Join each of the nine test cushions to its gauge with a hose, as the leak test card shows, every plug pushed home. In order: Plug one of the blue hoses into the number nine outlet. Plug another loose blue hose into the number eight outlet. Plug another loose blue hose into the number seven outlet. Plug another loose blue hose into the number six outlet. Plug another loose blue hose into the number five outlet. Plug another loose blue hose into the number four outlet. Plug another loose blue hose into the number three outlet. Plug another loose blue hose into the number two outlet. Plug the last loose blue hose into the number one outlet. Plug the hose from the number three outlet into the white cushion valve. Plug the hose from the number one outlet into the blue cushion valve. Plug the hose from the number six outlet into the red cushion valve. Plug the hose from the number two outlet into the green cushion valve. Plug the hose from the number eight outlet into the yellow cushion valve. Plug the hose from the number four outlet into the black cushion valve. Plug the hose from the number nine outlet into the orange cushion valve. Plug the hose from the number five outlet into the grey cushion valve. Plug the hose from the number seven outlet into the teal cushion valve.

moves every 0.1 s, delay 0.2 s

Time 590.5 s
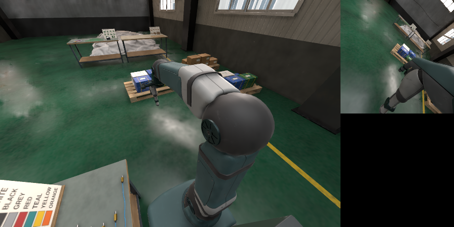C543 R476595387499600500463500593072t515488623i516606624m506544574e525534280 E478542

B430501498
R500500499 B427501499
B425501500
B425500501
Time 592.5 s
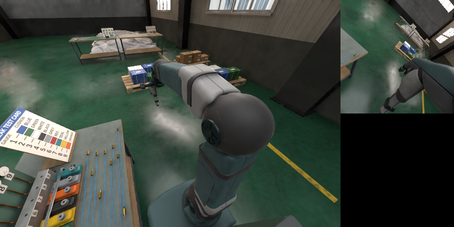C543 R476596387499600500463500593072t515488623i515606624m506544574e525534280 E478542

B500500500 E501500
E513503
E537507
E568513
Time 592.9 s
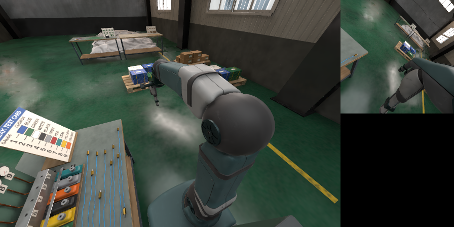C543 R477595387499600500463500593072t515488623i515606624m506544574e525534280 E479543

E599519
E626524
E648528
E662531
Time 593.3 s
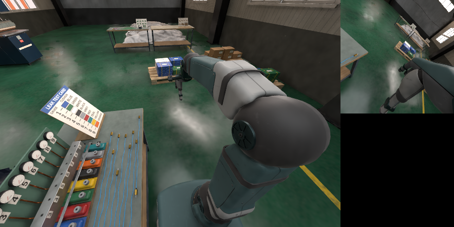C546 R533594385499600500497500600072t515488623i515606624m506544574e541532269 E499546

E668532
E665531
E653529
E633525
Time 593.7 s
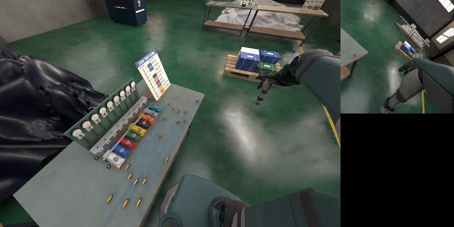C555 R632591320499600501568500574072t515488623i515606624m506544574e557529230 E543555

E606520
E573514
hold
hold
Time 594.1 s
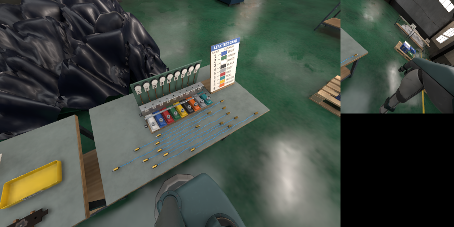C559 R657590260500600501592500540072t515488623i515606624m506544574e552528208 E567559

hold
hold
hold
hold
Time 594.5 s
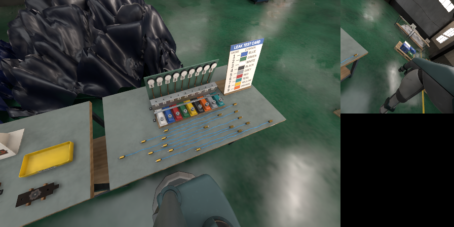C560 R658589250500600501594500535072t515488623i515606624m506544574e550528205 E570560

hold
R489516512503503506500t500509502i500491502
R479533524505506511500t500512501i500489501
R473541530505508514500t500513501i500487500
R473541531505508514500t500509497i500489492
R472541530504509514500t500509492i500487485
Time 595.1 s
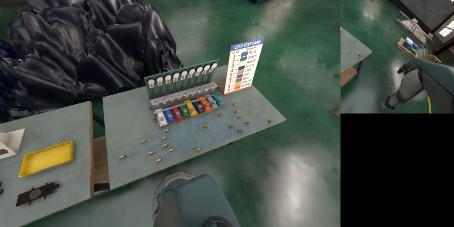C560 R651600258488599506595510528054t515500625i516593625m506544574e552528206 E570560

R471541530503509513500t500512484i500488484
R469541529502509513500t501510485i501490490
R468541527501510513500t501511490i501490497
R467542526500510513500t501511496i501489500
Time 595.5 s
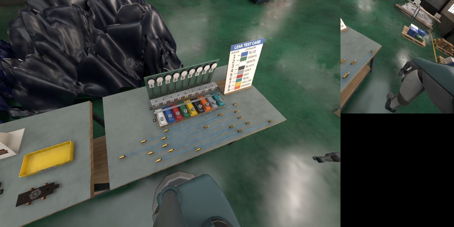C560 R637619271468594514594530515029t516515609i516575608m506544574e557529211 E570560

R467542525499510512500t501510499i501495500
R466542523498510512500t501508500i501497500
R465542521497510511500t500501499i501495498m500500499
R464542520496510511500t499497500i500497500m500500501
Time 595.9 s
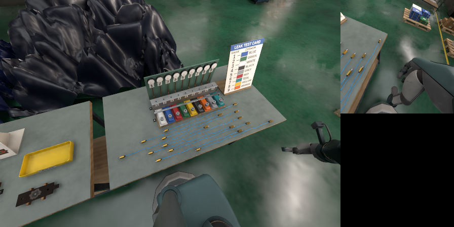C560 R623636281455587518589546500013t517527607i518567608m506544574e562531218 E570560

R464542519495511510500t500501500m500500501
R463542517494511509500
R462542515493511509500t501504500i500499500
R460540514492511508500t500507497i501492496m500500498
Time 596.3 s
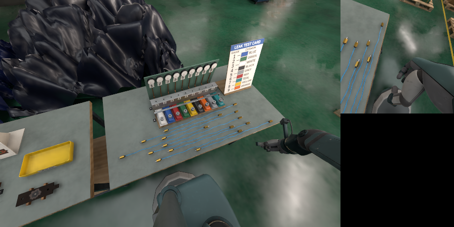C560 R609652288446582519581557485012t517527607i518565608m506544574e567536229 E570560

R459538512490511507500t500501500i500500499m500499500
R456536510489512506500m500500501
R454533509487512505500t500498501i499504502m500500501
R453526507486512504500
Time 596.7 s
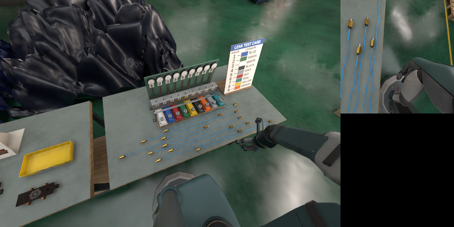C560 R591668293441579517571561464008t517530606i518563607m506543574e568542242 E570560

R452520505485512502500
R453512501484512500500
R454506499484511498500
R456501497484510496500
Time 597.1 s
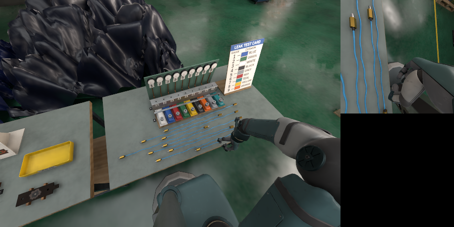C560 R571677295441580511561553440010t517529606i518564608m506543575e562548254 E570560

R457500495484509494500
R458499493484509492500
R460499492484508490500
R461498491485506489500
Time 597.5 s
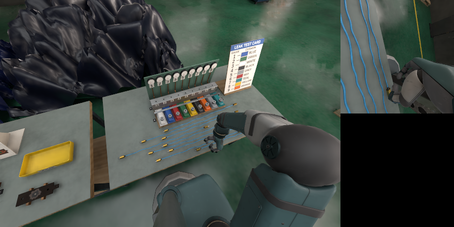C560 R552678293449586499555532422010t517529606i518564608m506543575e551551260 E570560

R465499491487505489500
R479499494492503492500
R494500498
hold
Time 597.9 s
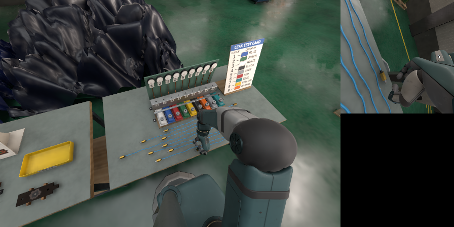C560 R538678289463592487552509415010t517529606i518564608m506543575e541555265 E570560

hold
hold
hold
R507509501500502500500
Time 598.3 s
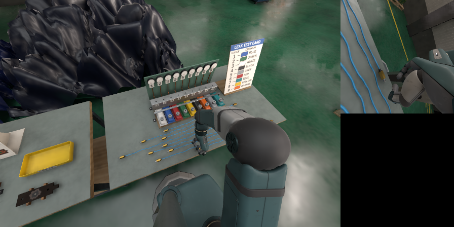C560 R538678289462592487552509415010t517529606i518564608m506543575e541555265 E570560

R513519501500504500500
R516525502500505500500
R513523501500504500500
R507520500
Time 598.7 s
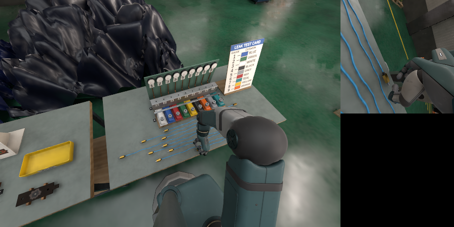C560 R542684290462592488547509412010t517529606i518564608m506543575e544559268 E570560

R502515501
R498511505
R496507510
R495504513500499500500
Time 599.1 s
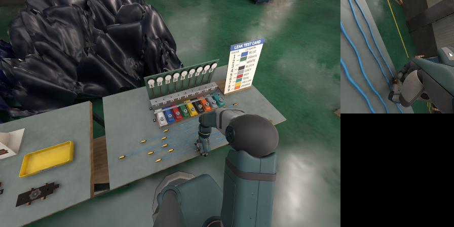C560 R544691291461592489546508412010t517529606i518564608m506543575e546564272 E570560

R496503513500498500500
R499502504501499500500
R503501493501501500500
R506500487
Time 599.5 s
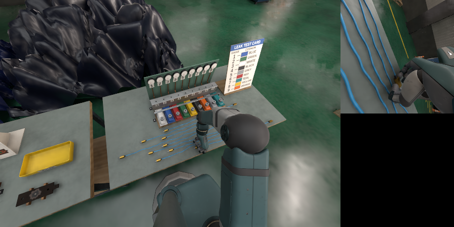C560 R543691295462592488547508412009t517530606i518564607m506543574e544566273 E570560

R506499487500501501500t501499501
R503502493
R500507500500500500500i500501501
R499512502
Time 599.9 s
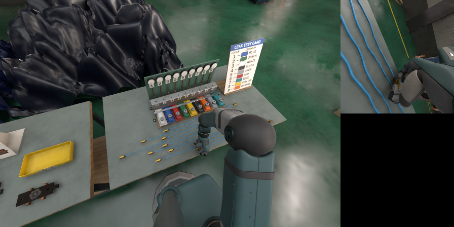C560 R544691291461592489546509412010t518529607i518564607m506543574e546564272 E570560

R500516501t500505500i500497502
R500516501i500497502
Rt500499501i500498503
Ri500498503
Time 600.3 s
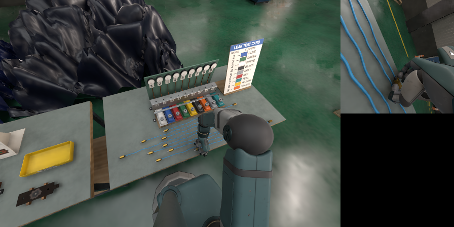C560 R543692292462592489546508411007t517532605i518564604m506543574e545566274 E570560

Ri500499504
hold
Rt500500502i499502504
Rt501506499i500497501m500500497
Rt502513496i501490499
Rt503517494i502485497m500500497
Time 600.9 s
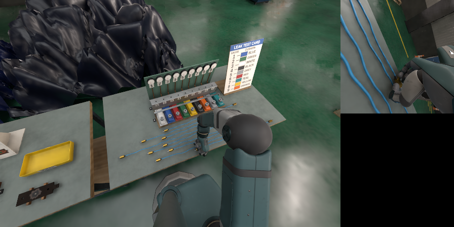C560 R543692291463592489546507411004t517534603i519563602m506543573e545566274 E570560

Rm500500497
Rm500500497
Rt503515494i502486497m500500497
R504509501m500500497
